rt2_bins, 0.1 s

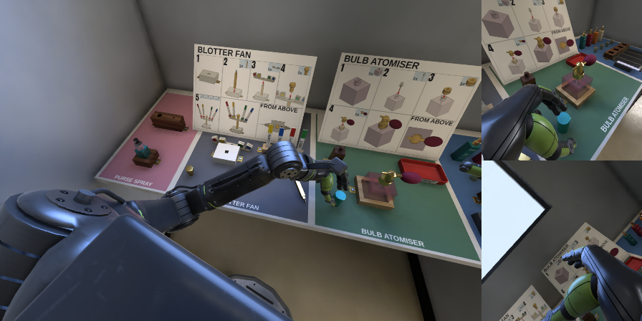R 448 -197 328, 45 89 -4, 89 -45 7, 96, tips 15 -12 123, 21 106 124, 4 106 125, -13 107 122, -28 104 102. L 440 -63 81, -10 -61 -79, -98 17 -1, 47, tips 15 -16 124, 24 -77 126, 6 -78 125, -10 -40 66, -21 -39 59. Base. Camera 87 36 557, 54 30 -79, 49 -87 0

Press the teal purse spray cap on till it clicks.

0 128 128 128 128 128 128 0 128 128 128 128 128 128 128 128 128 128 128 128 128 128 128 128 128 128 128 128 128 131 128 128 128 128 128 128 128 128 128 128 128 128 128 128 128 128 128 128
